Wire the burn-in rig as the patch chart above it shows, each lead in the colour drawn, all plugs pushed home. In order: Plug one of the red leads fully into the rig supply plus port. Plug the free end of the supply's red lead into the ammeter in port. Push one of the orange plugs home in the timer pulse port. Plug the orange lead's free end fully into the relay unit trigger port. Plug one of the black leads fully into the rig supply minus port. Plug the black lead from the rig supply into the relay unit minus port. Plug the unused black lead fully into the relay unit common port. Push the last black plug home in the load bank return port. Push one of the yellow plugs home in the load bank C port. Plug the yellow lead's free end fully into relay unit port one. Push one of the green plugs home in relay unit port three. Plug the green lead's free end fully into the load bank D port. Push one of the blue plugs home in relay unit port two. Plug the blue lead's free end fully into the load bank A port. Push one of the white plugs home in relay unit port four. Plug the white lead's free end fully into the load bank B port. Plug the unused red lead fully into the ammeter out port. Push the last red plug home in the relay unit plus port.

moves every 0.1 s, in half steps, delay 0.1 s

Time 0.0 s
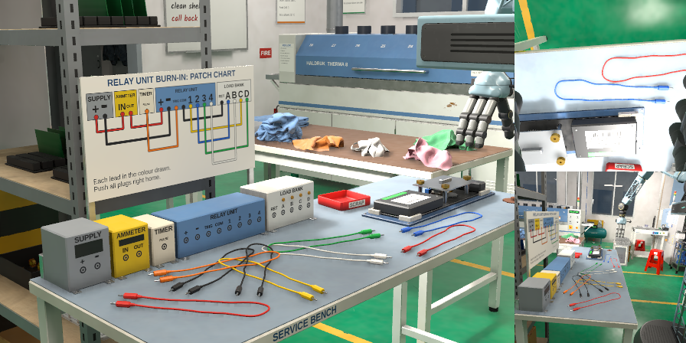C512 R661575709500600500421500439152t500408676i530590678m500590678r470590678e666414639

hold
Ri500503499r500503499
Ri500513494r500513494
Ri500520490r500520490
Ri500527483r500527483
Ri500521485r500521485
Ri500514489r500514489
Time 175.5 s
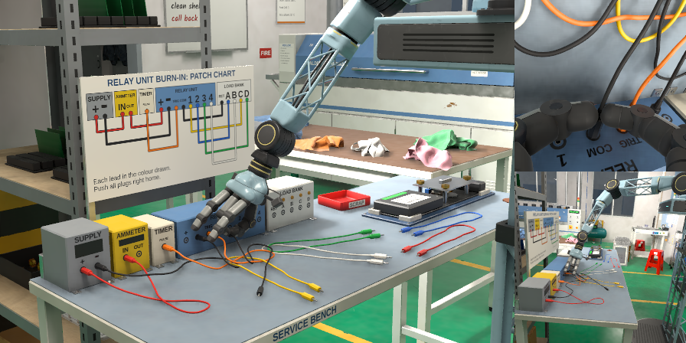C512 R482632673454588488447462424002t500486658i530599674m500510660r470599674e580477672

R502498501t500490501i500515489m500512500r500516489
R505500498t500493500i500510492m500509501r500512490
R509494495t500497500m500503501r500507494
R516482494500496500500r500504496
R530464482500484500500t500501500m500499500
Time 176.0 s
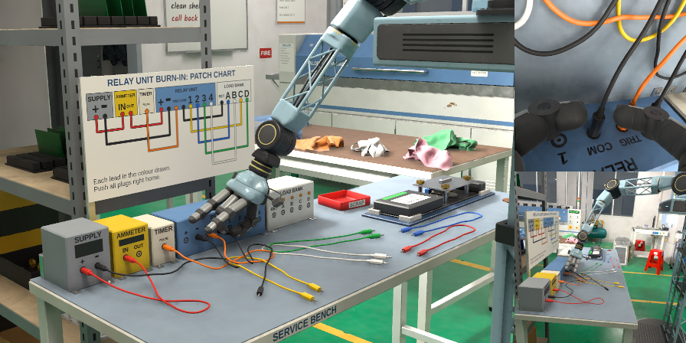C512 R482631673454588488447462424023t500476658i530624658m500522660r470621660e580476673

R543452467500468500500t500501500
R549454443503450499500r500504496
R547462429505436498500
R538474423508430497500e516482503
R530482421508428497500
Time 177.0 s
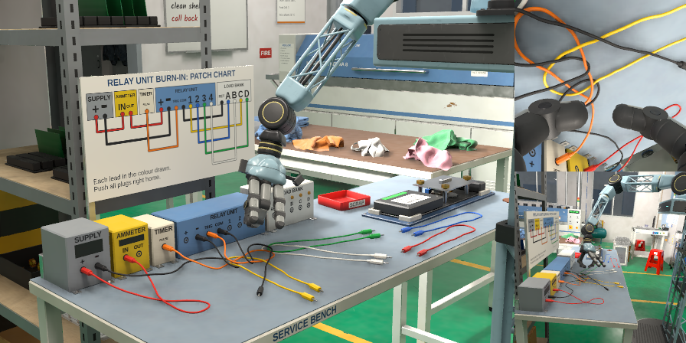C512 R499618644478592466531474409022t500476658i530625657m500522660r470621660e588466674

R506498426508430506500
R505500424507430505500
R505502424506430507500
R505508415506432507500
R506514411506432507500
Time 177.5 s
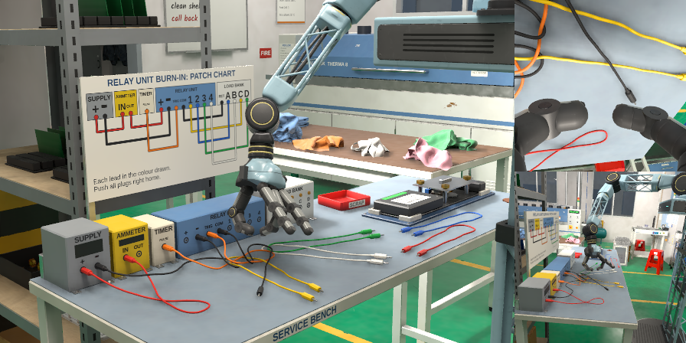C512 R501618625495594465580483443022t500476658i530625657m500522660r470621660e577466672

R507528409502436505500
R509540414501444503500
R510540437500466500500
R505530463
R503514488e494518499
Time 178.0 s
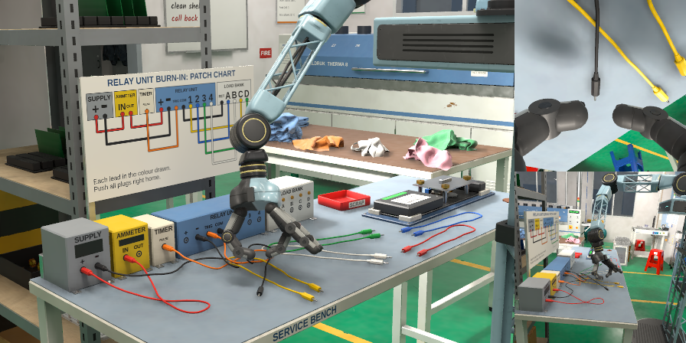C512 R503625604508594468599488489022t500476658i530625657m500522660r470621660e561471665

hold
R502500501
hold
hold
R500514500
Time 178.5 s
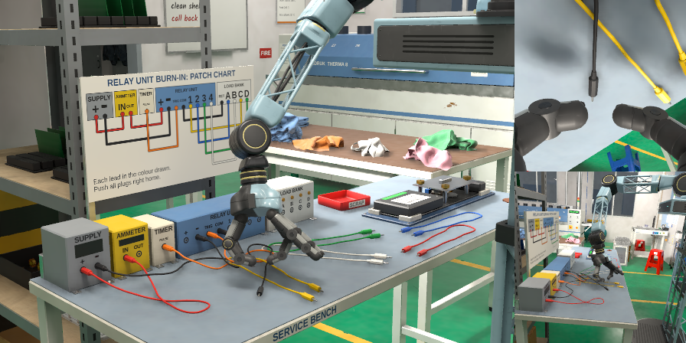C512 R504627602508594468599488489022t500476658i530625657m500522660r470621660e560474665

R500530500500502500500t500501500m500498500r500503497
R500546500m500498499
R499550502500502500500t500505498i500496504m500493497r500501499
R502546501500502500500t500502500i500501500m500498500r500504496
R500534500t500503499i500498502m500495499r500503497
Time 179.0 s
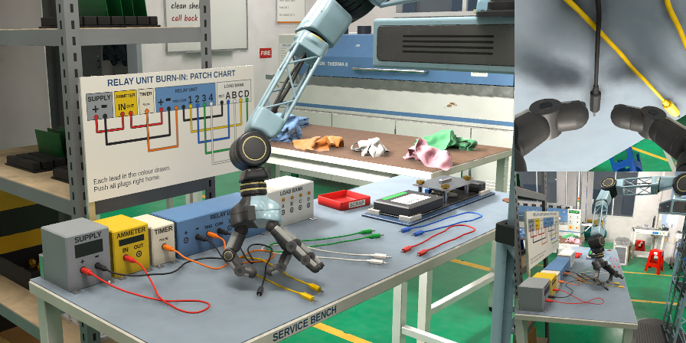C512 R504635602508594468598487488018t500478658i530624657m500519659r470620661e559480664

R500524500t500499501i500501499m500502502r500505496
R500516500t500500501i500501499r500503497
R502508501r500505496
Ri500502498r500505496
hold
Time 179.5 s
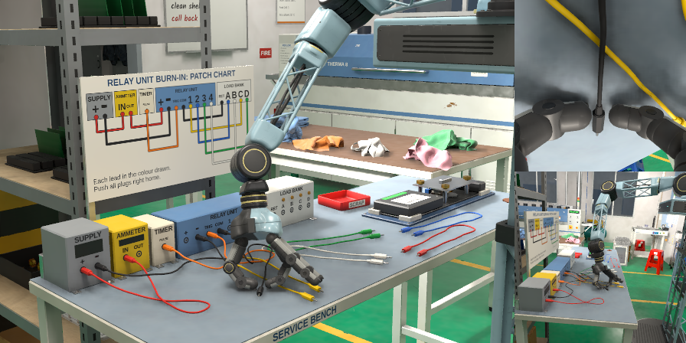C512 R503641602508594468598488487015t500480657i530623659m500518660r470620661e558485663

Rt500499501r500503497
Ri500503497r500501499
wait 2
R504502502t500503501i500502498m500496500
Rt500504501m500495500
Rm500495500
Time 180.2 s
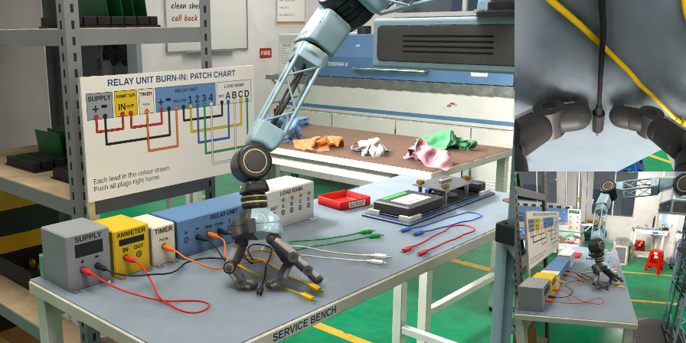C512 R503641602507594468598488487015t500480657i530622659m500518660r470625657e558484663

Rt500504501m500495500
Rt500503500m500495500
Rt500503500m500495500
Rt500501499m500496497r500499501
Rt500505496i500499500m500489493r500494505
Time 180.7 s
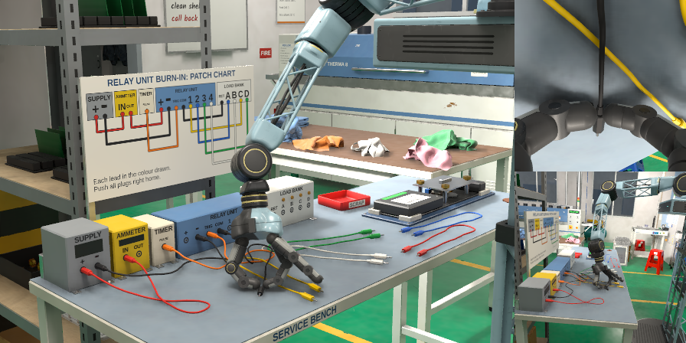C512 R504641603508594468598488487005t500485658i530622660m500512661r470625657e558484663

Rt500509493i500496504m500483488r500493506
Rt500510493i500493506m500482488r500493506
Rt500511494i500493505m500481488r500492506
Ri500493505r500492506
R502496501i500493505r500492506
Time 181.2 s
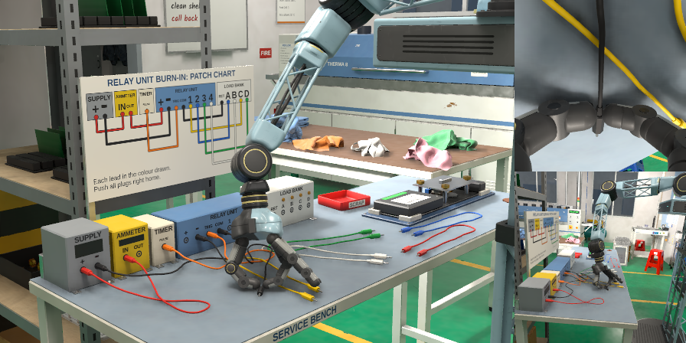C512 R504641603508594468598488487005t500484657i530615666m500512660r470617664e558485663

R502488501i500493505r500492505
R500478500500500496500t500512493i500495503r500492505e505492502
R500468500498500490500i500499501e502490501
R500464500498500486500t500509494m500486492r500494504e496488498
R498464499498500486500t500506496m500491495r500495503
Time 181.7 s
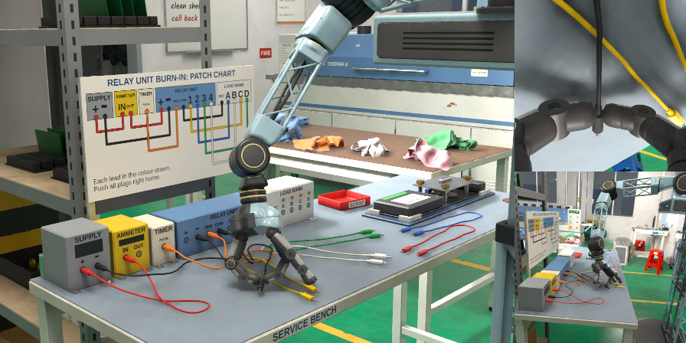C512 R504637603511594467598485487004t500484658i530604673m500512660r470605672e558483664

R498470499498500490500t500507496m500490495r500497501
R500482500500500496500t500508495m500488493r500500499
Rt500506496m500491495r500499500
R500498500r500496502
Rr500495502
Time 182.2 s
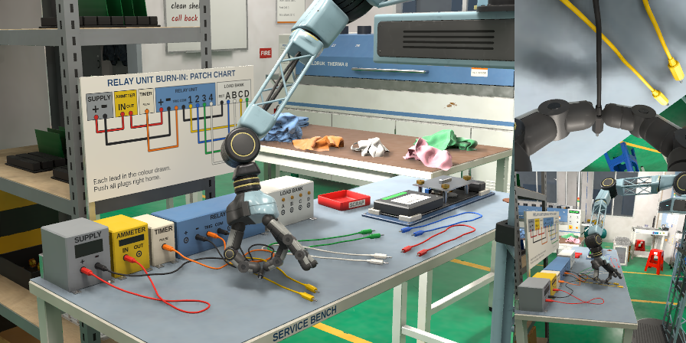C512 R504631603517593467597478487004t500484658i530606672m500512660r470600674e557479663

hold
hold
R499480497
R502458501500504500500
R510434531500522500500
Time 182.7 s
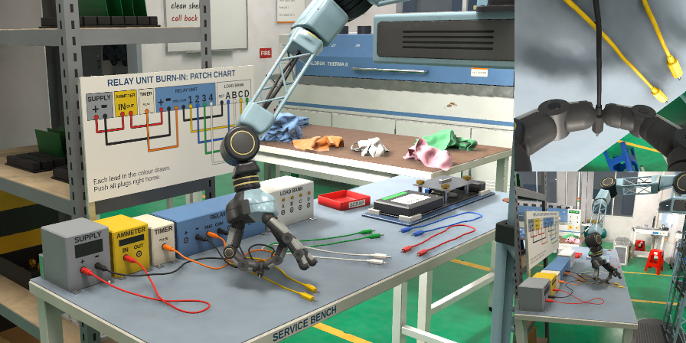C512 R504629602517593467597478487004t500484658i530606672m500512660r470595676e557478663

R523426567498544499500r500499500
R532444601499562497500
R537472615497570497500t500508496m500489494e621476542
R536496616495574496500t500509495m500487493e624496537
R534506611495574496500t500510494m500485491e610506528
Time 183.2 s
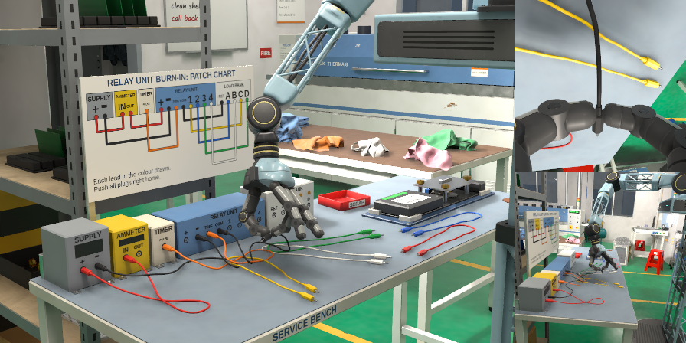C512 R510616622502592462581476446004t500484658i530606672m500512660r470594676e577465671

R533510604497574497500t500511493m500483490
R529510598497574497500t500512492m500482488
R530512596496574498500
R530510596496574498500m500482489
R532510597496574500500
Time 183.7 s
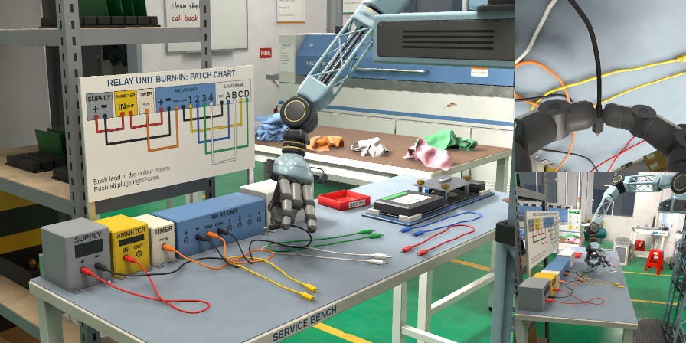C512 R517619648480591464531471409004t500484658i530606672m500512660r470594676e600465677

R529510598496574500500
R530512601496574500500
R528512604496574500500
R529516613497574501500
R528520619497572501500
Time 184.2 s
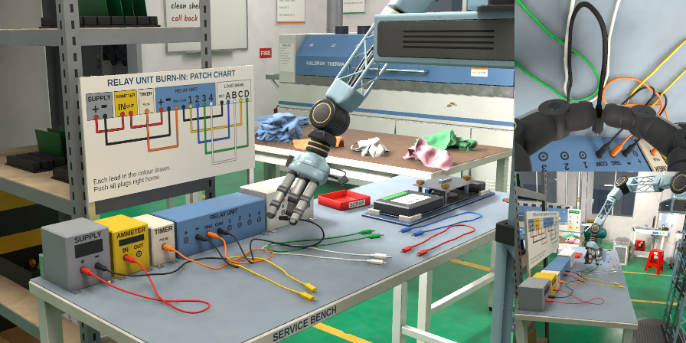C512 R524621674462590480469467411004t500484658i530606672m500512660r470594676e615464677

R520524618499562502500
R511528610501550503500
R496530583502532501500
R485526554503518499500
R482520527
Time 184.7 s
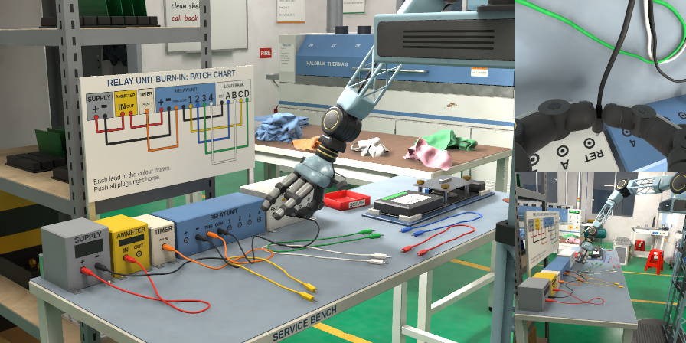C512 R527628701455589497434465433004t500484658i530606672m500512660r470594676e619470677

R485510513
R496506505
hold
hold
hold
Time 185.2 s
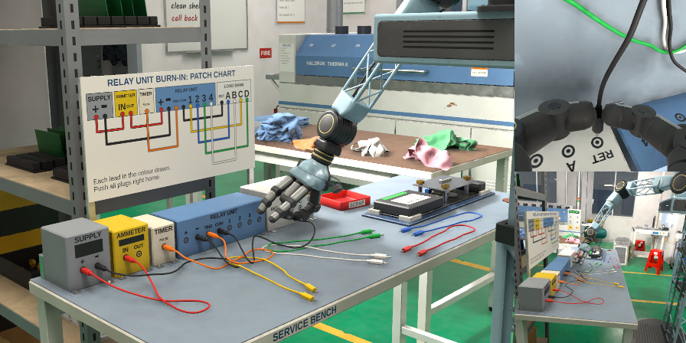C512 R525630704456590498433466434004t500484658i530606672m500512660r470594676e615473677

hold
R494498504
R487498510
R484500511
R487500510
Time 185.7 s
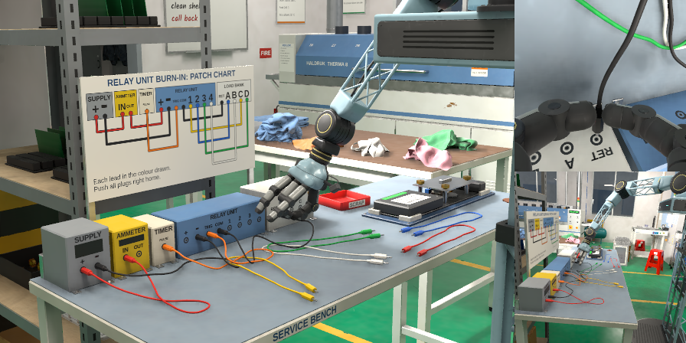C512 R523630705456590499433466434004t500484658i530606672m500512660r470594676e614473677

R489502510
R489502510
R490502509498498499500
R492498509497498497500
R493496510497498497500
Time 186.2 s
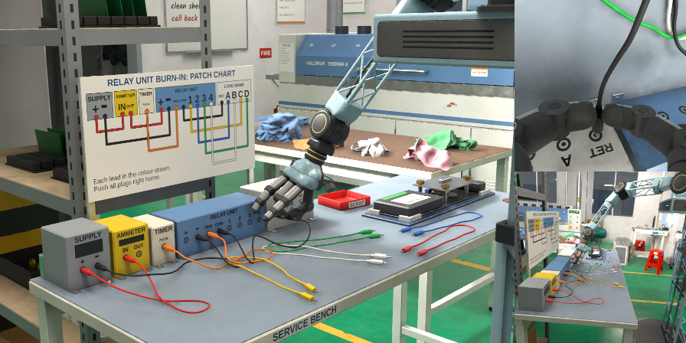C512 R521630707456590497434466434004t500484658i530606672m500512660r470594676e613476677

R492496508
R495498507
R495498507500500500500
hold
hold
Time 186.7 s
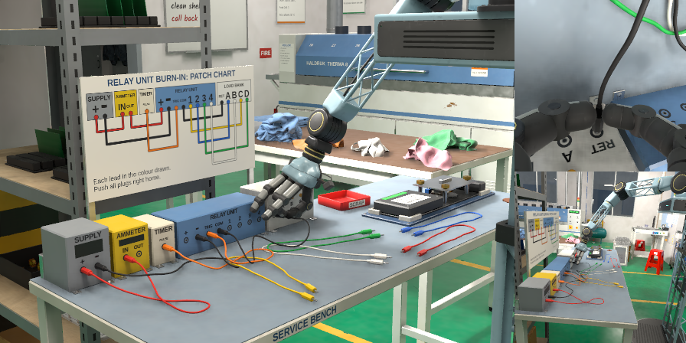C512 R520630708458591496433466434004t500484658i530606672m500512660r470594676e611476677

hold
R500500500t500506496i500501499m500490495
R501500498500498500500t500500499i500501500m500499500
R501500498499494502500t500499500m500501500
R501500498500490504500t500499500i500501499
R502500501500486504500t500498500m500502500
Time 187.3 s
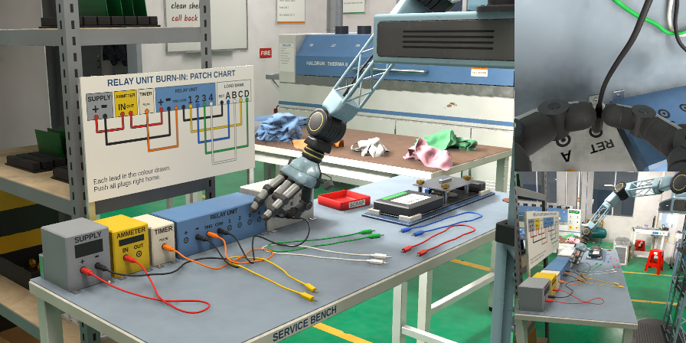C512 R520630708457590495435466432005t500484658i530605672m500512661r470594676e612477677

R502500501500484504500t500497500i500505497m500504500r500509496
R500498500500488504500t500495500i500512492m500506500r500519490
R501500498t500497500i500512491
Ri500507494r500516489
Ri500505496r500513490
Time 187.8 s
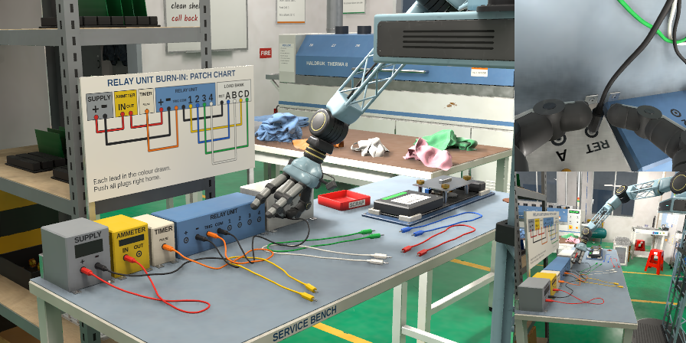C512 R520630708455589491443464426014t500480658i530615666m500517661r470610668e618482677

Ri500506495r500511492
R500500500500498500500i500506495
R498500499499496502500i500505496r500503498
R496502498499494502500i500505496
R496508498499494502500i500505496
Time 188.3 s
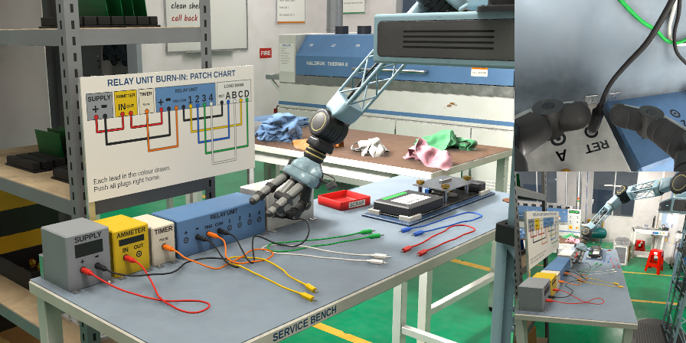C512 R520630708455589490445463425016t500479658i530618663m500518661r470624657e618483677

R496508498499494502500i500505495
hold
Rr500501499
hold
Rt500504500m500496499
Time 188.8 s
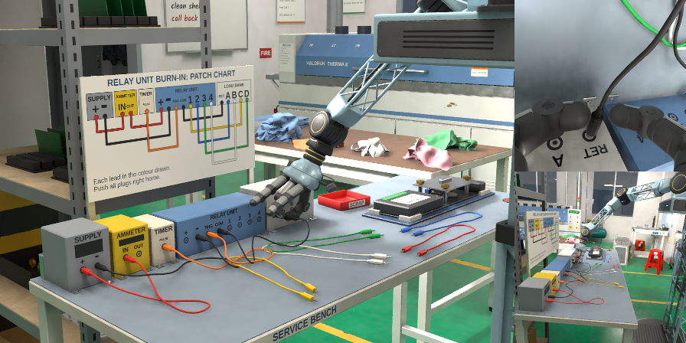C512 R519631708454588488448462424016t500479658i530624657m500518661r470624658e619486676

Rt500505500m500494499
Rt500505500
Rt500504500m500495500
Rt500499500m500495500
Rt500502498i500499501m500496498r500501499
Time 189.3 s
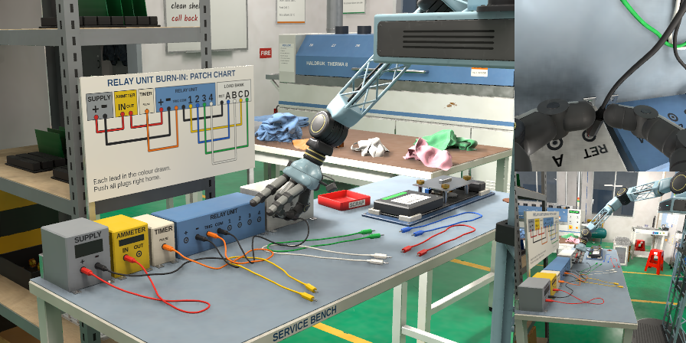C512 R519631708454588488448462424006t500483658i530625657m500513660r470623658e619486676

Rt500509494i500496504m500486491r500498502
Rt500509495i500494505m500488493r500496503
Ri500493506r500495504
Rt500509495i500492506m500487493r500496503
Rt500510495i500492506
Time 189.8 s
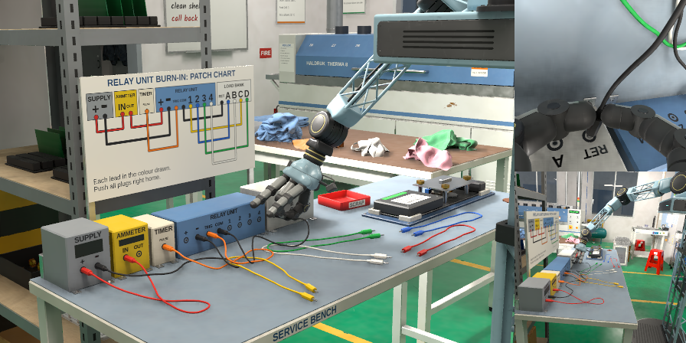C512 R519631708454588488448462424004t500484658i530619661m500511659r470617664e619486676

R500502500i500492506m500486492r500501499
R499502502t500511494i500493505m500485491r500502499
R498502505
R495502507t500512494i500497502m500483490r500502499
R493500510
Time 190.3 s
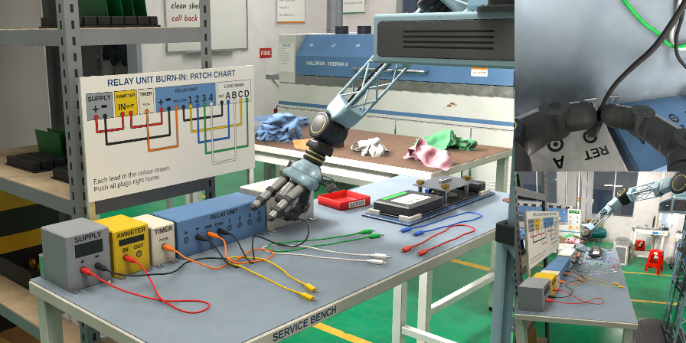C512 R519632708454588488448462424003t500484658i530609669m500511660r470613666e619487676

R492498514t500512493i500498501m500481489r500499501
R491498516t500512493i500498501m500480488
R489498515
Rt500513492i500497502m500479486r500499500
hold
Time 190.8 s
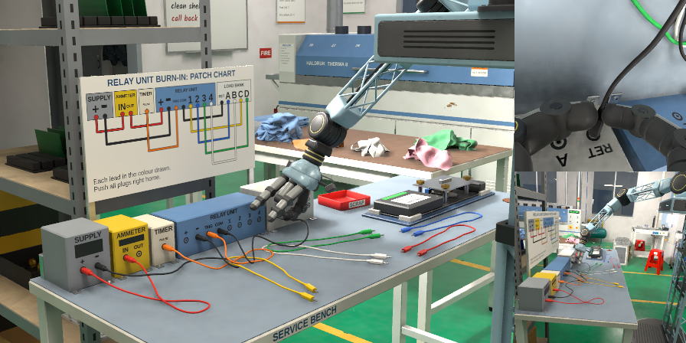C512 R519632710454588488448462424003t500485658i530606671m500511660r470613667e618488676

Rt500514491i500496502m500477485r500497502
Ri500498501r500493504
hold
R496498505t500509494i500506496m500484490r500499500
R498498504t500499498i500515490m500498496r500512492
